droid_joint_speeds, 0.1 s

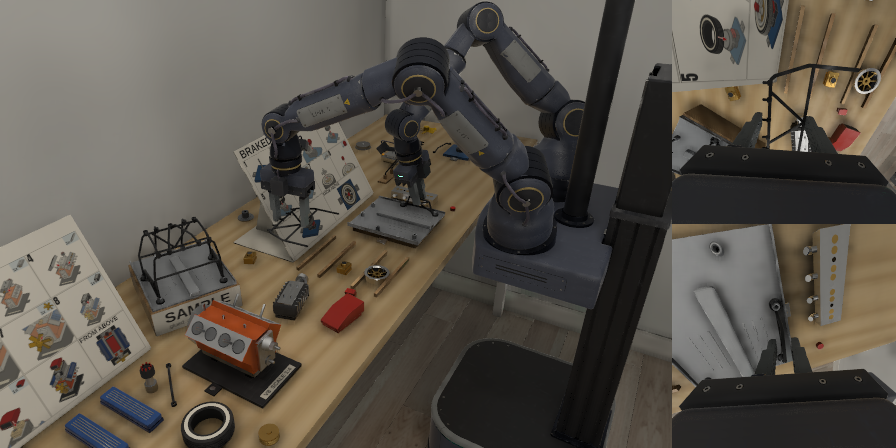R joints -34 55 7 96 -27 62 67, 360 35 63, -15 -22 -96, -7 -97 23, 20. L joints 26 32 8 78 -26 66 -93, 502 420 148, -1 0 -100, -99 -12 1, 61. Torso joints 503. Base. Camera -174 1265 751, 47 -72 -50, -84 -53 -3

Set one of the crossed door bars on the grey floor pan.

[-0.04, -0.15, 0.04, -0.12, 0.09, 0.27, -0.07, 0.82, 0.00, 0.00, 0.00, 0.00, 0.00, 0.00, 0.00, 0.54, 0.000, 0.000, 0.000, 0.00]
